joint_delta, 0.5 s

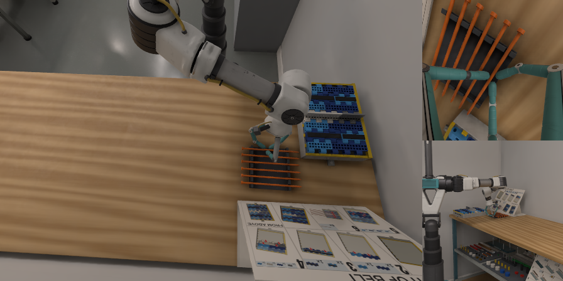R joints 95 69 -108 81 -104 71 78, 569 -532 -7, 14 -26 -96, -46 84 -29, 14, tips 0 -13 167, 12 7 168, -12 7 168. Torso joints 348. Base. Camera 511 -807 682, -19 28 -94, 84 55 0

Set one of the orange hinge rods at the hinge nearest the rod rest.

R500500500500500500500489t500505498i495497498m505497498
